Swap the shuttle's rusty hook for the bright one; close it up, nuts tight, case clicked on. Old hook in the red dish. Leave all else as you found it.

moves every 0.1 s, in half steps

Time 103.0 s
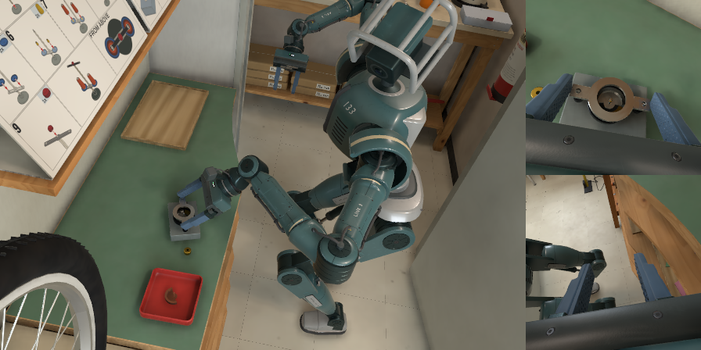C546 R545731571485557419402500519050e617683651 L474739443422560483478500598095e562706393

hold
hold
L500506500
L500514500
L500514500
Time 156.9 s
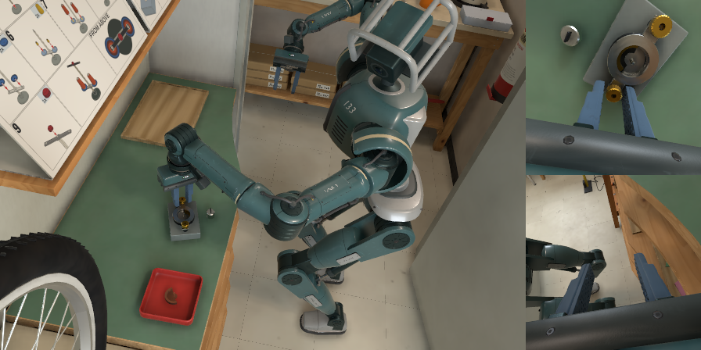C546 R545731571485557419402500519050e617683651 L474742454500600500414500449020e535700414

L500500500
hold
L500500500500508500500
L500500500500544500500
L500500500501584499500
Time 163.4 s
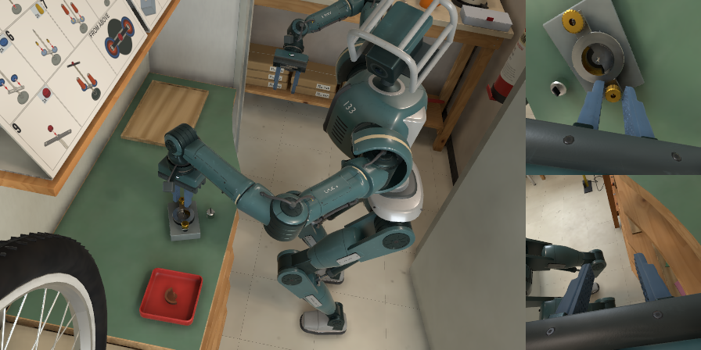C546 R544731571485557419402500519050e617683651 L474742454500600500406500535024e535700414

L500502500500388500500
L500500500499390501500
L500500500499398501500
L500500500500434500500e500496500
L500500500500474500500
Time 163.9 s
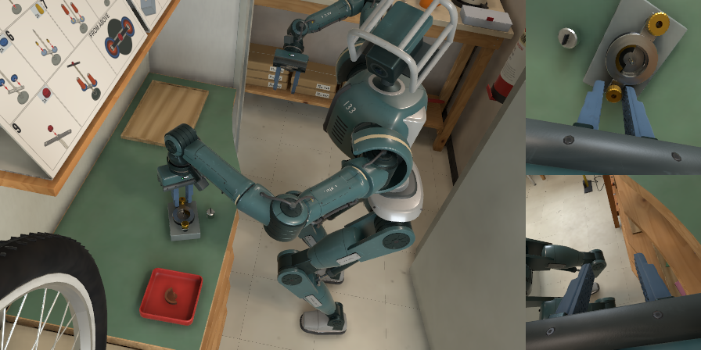C546 R545731571485557419402500519050e617683651 L474742454500600500413500451024e535701414

hold
L500500500500500500476
hold
hold
hold
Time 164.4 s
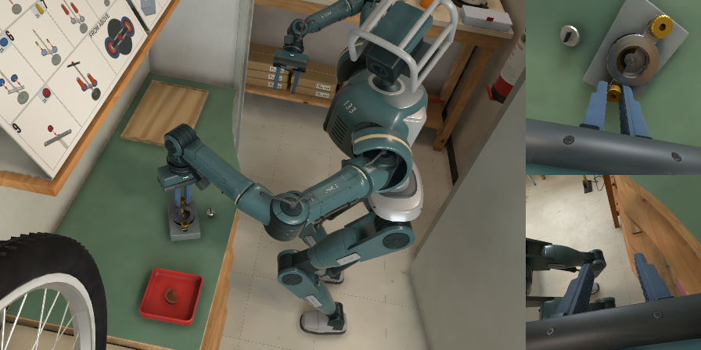C546 R545731571485557419402500519050e617683651 L474742454500600500414500449016e535700414

L500500500500508500500
L500500500500544500500
L500500500500582500500
L500500500500604500500
L500500500501608499500
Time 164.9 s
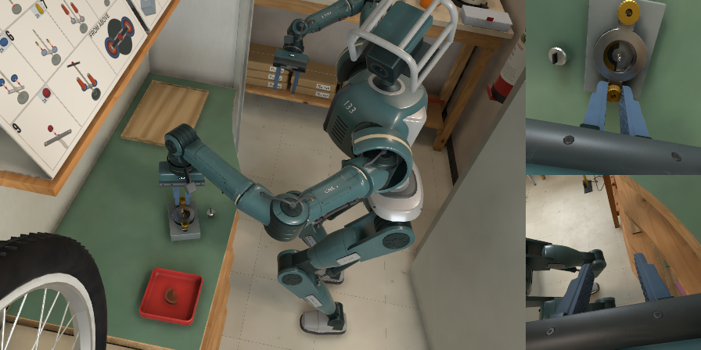C546 R545731571485557419402500519050e617683651 L474742454500600500400500495016e535701414

L500500500501608499500
L500500500501608499500
L500500500501610499500
L500500500501608499500
L500500500501606499500
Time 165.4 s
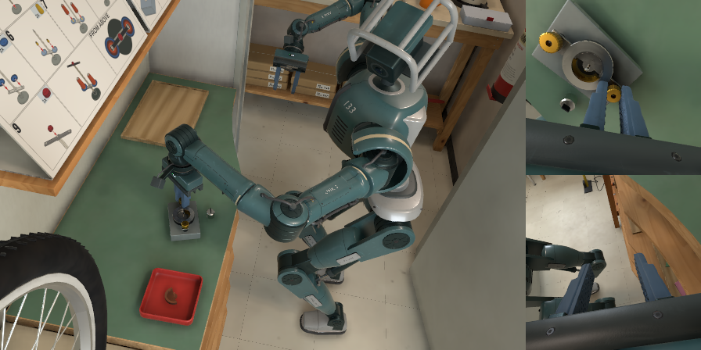C546 R545731571485557419402500519050e617683651 L474742454500600500432500573016e536701413

L500500500500608500500
L499500501500610500500e497496503
L499502501499610499500
L499504501499608499500
L499504501500610497500
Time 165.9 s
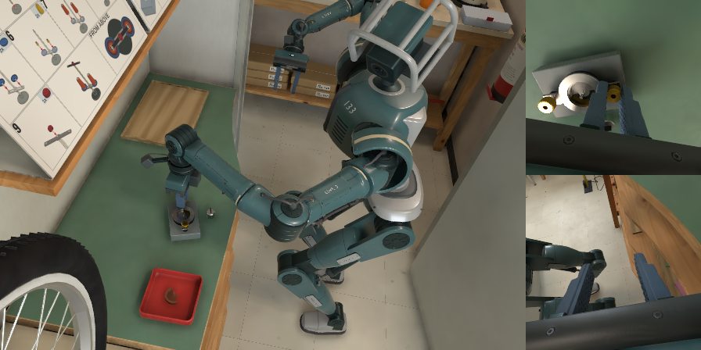C546 R545731571485557419402500519050e617683651 L474742453500600500530500595016e536701413

L499504501501610499500
L499504501501604499500
L499504501500566500500
L499504501500528500500
hold
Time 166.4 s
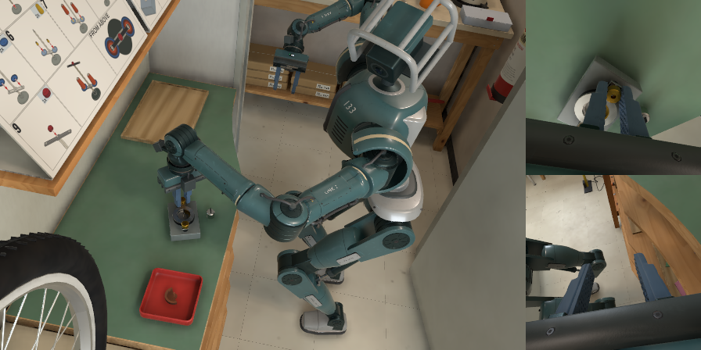C546 R545731571485557419402500519050e617683651 L474742453500600500582500557016e535701414

hold
L500502500500502500511
hold
L500500500
hold
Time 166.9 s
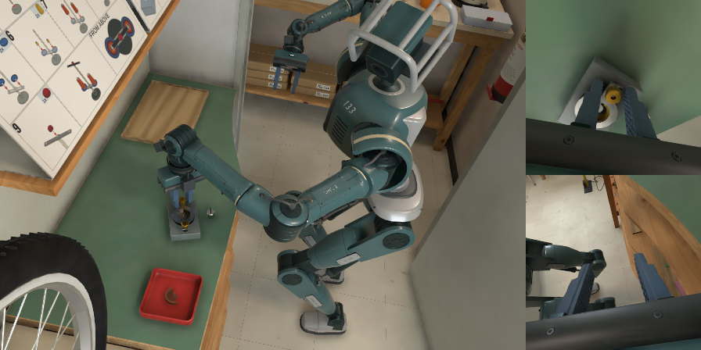C546 R545731571485557419402500519050e617683651 L474742454500600500584500555027e535701414

L500494500
L500488500
L500480500
L501478501500494503515
L513486499498472521500
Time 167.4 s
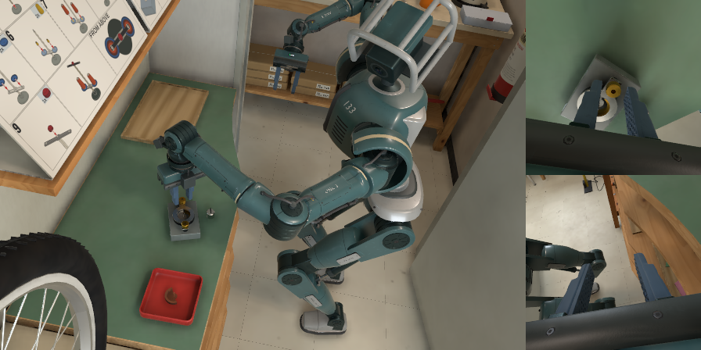C546 R545731571485557419402500519050e617683651 L474739453500600500584500555028e535700414

L524496496498448541500
L533502493502436551500e563506436
L534504495508436554500e562504446
L534506495513436554500
L535506496520438556500
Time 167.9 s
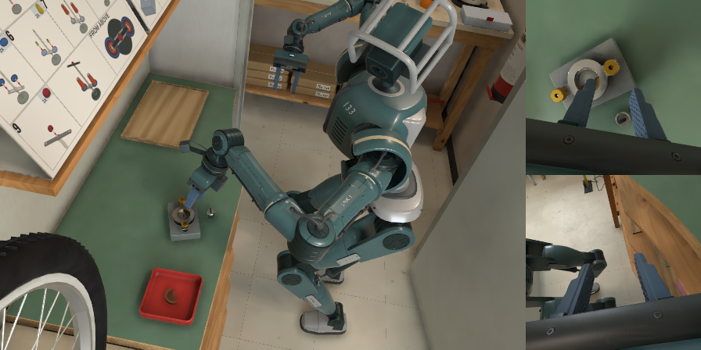C546 R545732571485557419402500519050e617684651 L481739452464593492544524587042e550702400

L534506498526442556500
L534504498529444556500
L531502498529454550500
L525502498528464543500
L517502497521476530500
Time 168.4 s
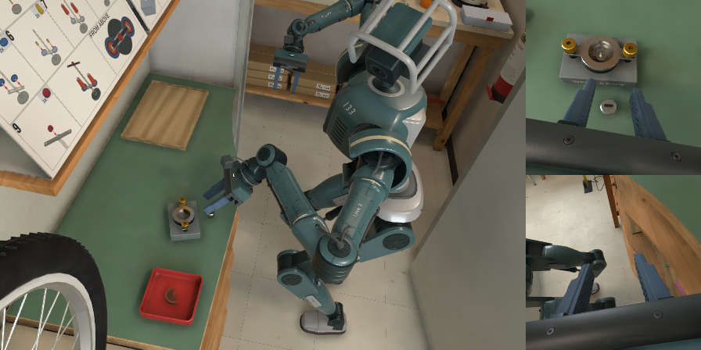C546 R545731571485557419402500519050e617683651 L490740451428567485486508599042e562707393

L510500499514486520500
L504500499507494510500
L503500500503498503500
hold
hold
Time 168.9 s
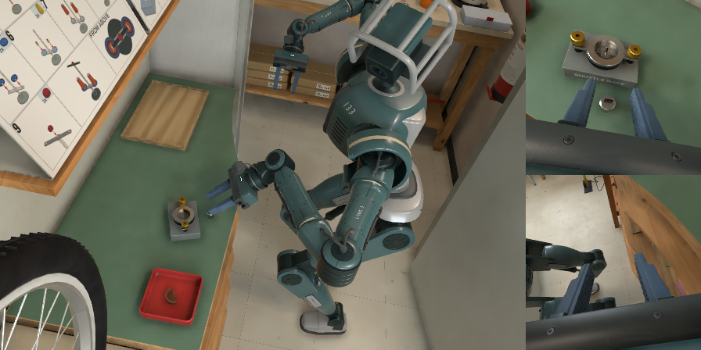C546 R545731571485557419402500519050e617683651 L492740451423561484479500598042e564708392

L499520499500500500492
L499536499
L500538500
L500524500
L500512500
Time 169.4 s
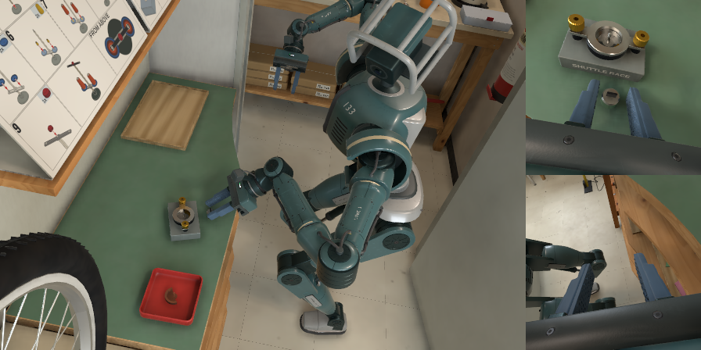C546 R545731571485557419402500519050e617683651 L491747451423561484479500598034e564710392

L500504500
hold
L500500500500500500466
hold
hold
hold
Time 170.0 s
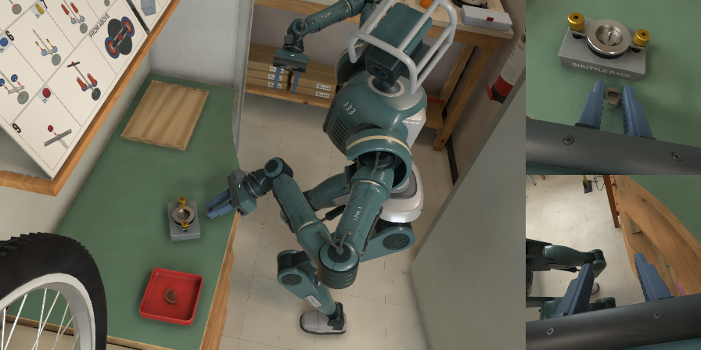C546 R545731571485557419402500519050e617683651 L491747451423561484479500598022e564710392

hold
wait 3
L500490500
L499478499
L480458491
L459444484e494480503
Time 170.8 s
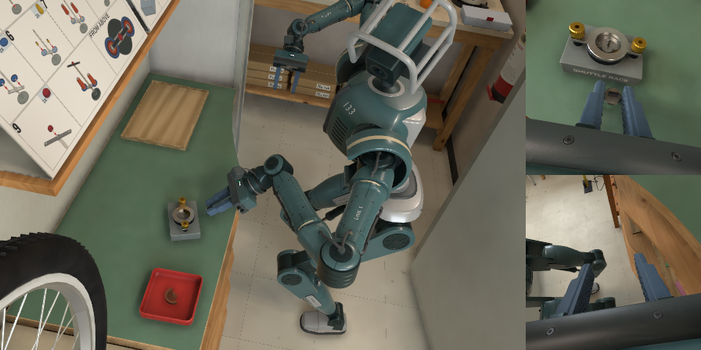C546 R545731571485557419402500519050e617683651 L490743450423561484479500598021e564709392

L442446475e491478506
L435458473500500500500
L440476475
L452490479
L475502488
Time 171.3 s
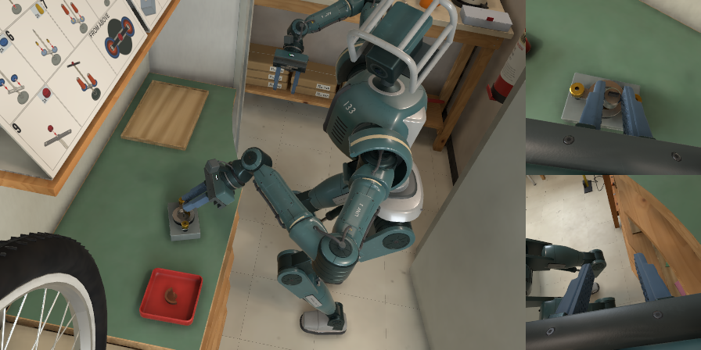C546 R544731571485557419402500519050e617683651 L476734444423562484479500598021e562706393

L492510497
hold
hold
hold
L500504497
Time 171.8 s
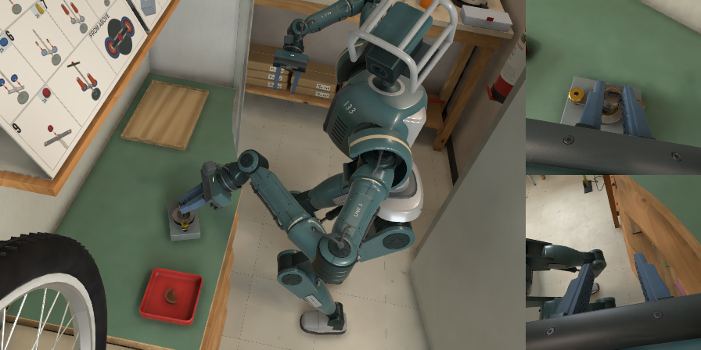C546 R545731571485557419402500519050e617683651 L474735444423561484479500598021e561706393

L500508497
L500512497
L500512500
L500508500
hold
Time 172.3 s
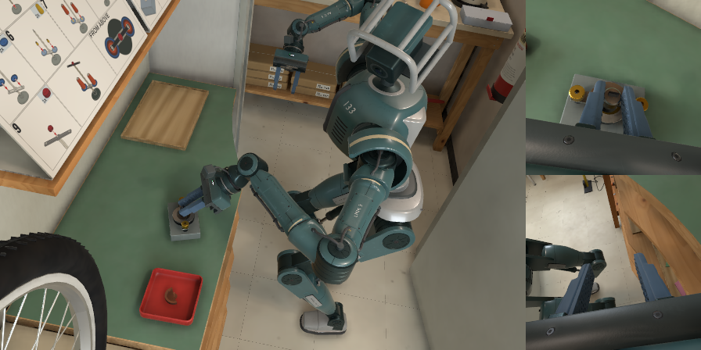C546 R545731571485557419402500519050e617683651 L474737443423561484479500598021e562707393

hold
L500508500
L500516500
L500520500
L500518500
L500520503
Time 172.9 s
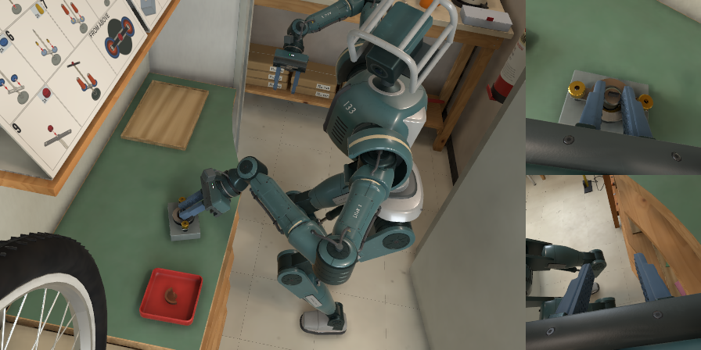C546 R545731571485557419402500519050e617683651 L474740443422561483479500598021e562708393

L500528503
L500528503
hold
hold
hold
L499512504
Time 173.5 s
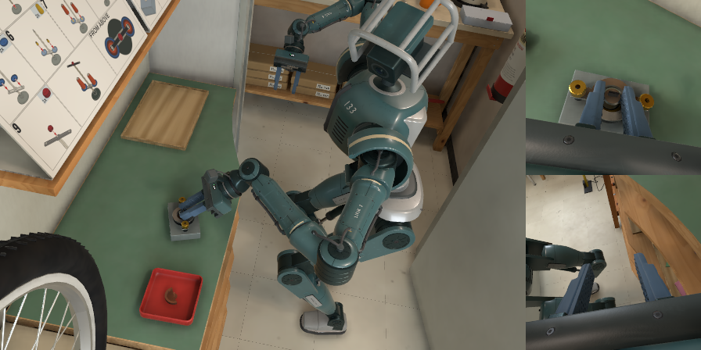C546 R545731571485557419402500519050e617683651 L475740443421559483479500598021e562708393

L499496504
L499494504
hold
L499492504
hold
hold
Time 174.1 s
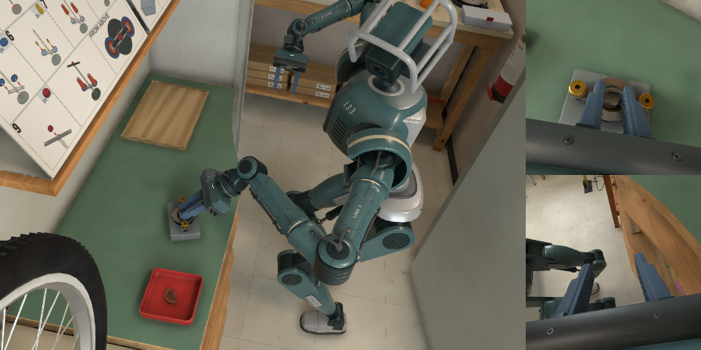C546 R544731571485557419402500519050e617683651 L475740443423562483479500598021e562708393

L499496504
L499500504499502501511
hold
L500502500500500500500
hold
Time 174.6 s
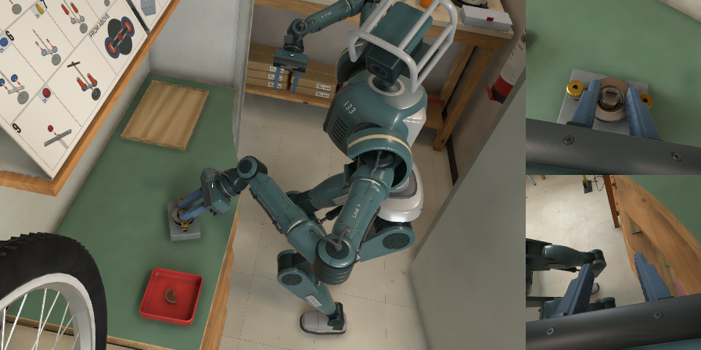C546 R545731571485557419402500519050e617683651 L474741443423562483479500598032e561708393

L500498500
L500490500
L500478500
L500466500
L504456499500500500540
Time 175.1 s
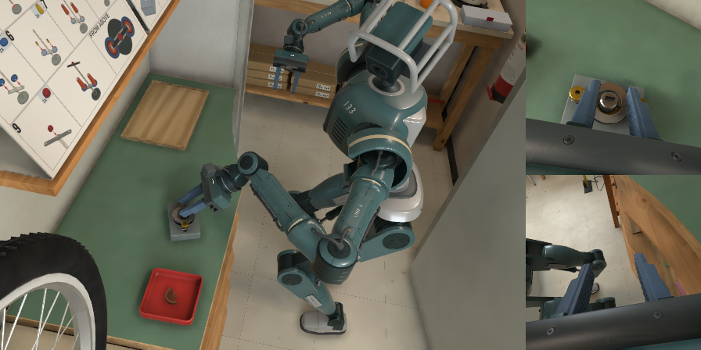C546 R545731571485557419402500519050e617683651 L475736443423562483479500598032e562707393

L526444489500500500540
L551434478500500500540
L566430470500500500534
L566434470
L557442476
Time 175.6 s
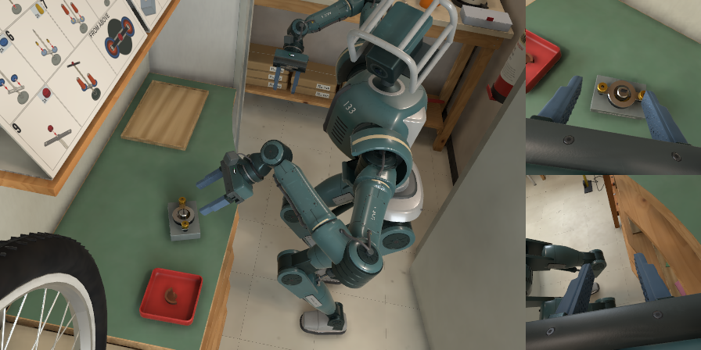C546 R545731571485557419402500519050e617683651 L487720438423562484479500598073e572703389

L547450480
L534466486
L521478490
L510490496
hold
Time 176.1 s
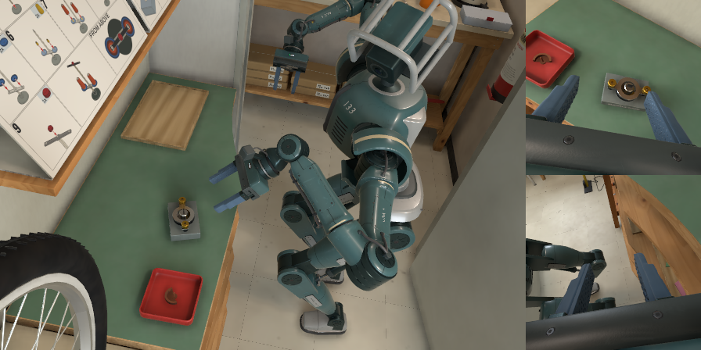C546 R545731571485557419402500519050e617683651 L495712435423562484479500598080e579702387

hold
hold
hold
hold
hold
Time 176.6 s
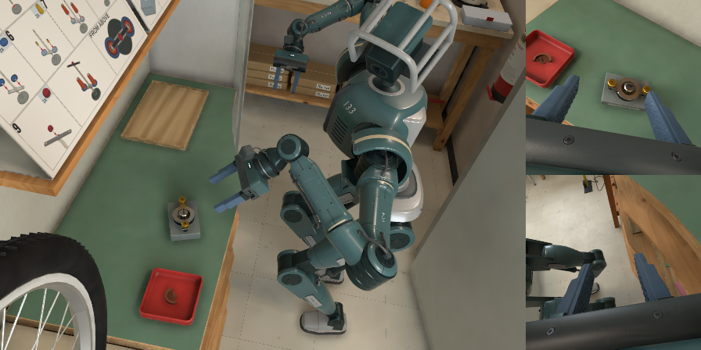C546 R545731571485557419402500519050e617683651 L495712435423562484479500598080e579702387

hold
hold
hold
hold
hold
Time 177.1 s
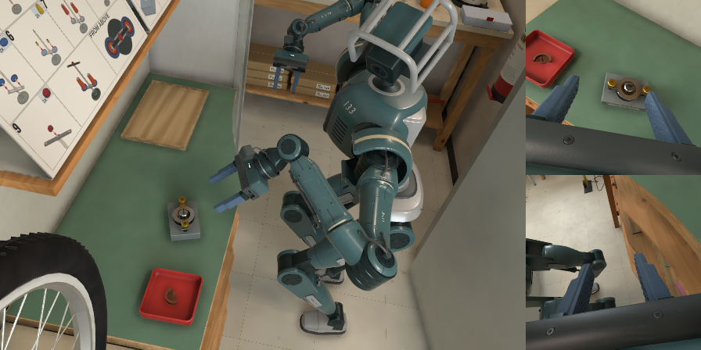C546 R545731571485557419402500519050e617683651 L495712435423562484479500598080e579702387

done
